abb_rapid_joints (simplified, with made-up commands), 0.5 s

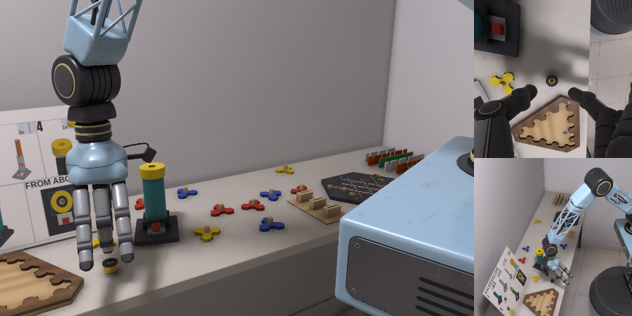R joints -21 41 -6 109 10 32 -143, 655 180 82, -3 2 -100, -87 50 4, 54, tips 0 -40 176, 30 125 156, 0 37 178, -30 123 159. Torso joints 483. Camera 39 507 424, 64 -71 -30, -75 -66 -2
MoveAbsJ [-20.9,41.1,-6.1,108.8,10.3,32.3,-142.7], v10, fine, tool0;
g_MoveTo 54.0;
Set_thumb [0.0,-40.1,176.1];
Set_index [30.3,124.9,156.5];
Set_middle [0.0,37.2,177.7];
Set_ring [-30.3,122.7,158.9];
Set_torso [483.3];

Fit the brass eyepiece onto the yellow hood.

MoveAbsJ [-20.7,45.6,-5.8,108.2,11.8,28.6,-144.1], v100, fine, tool0;
g_MoveTo 32.6;
Set_thumb [0.0,-28.0,176.2];
Set_index [30.3,125.1,156.6];
Set_middle [0.0,25.7,178.4];
Set_ring [-30.3,125.2,156.4];
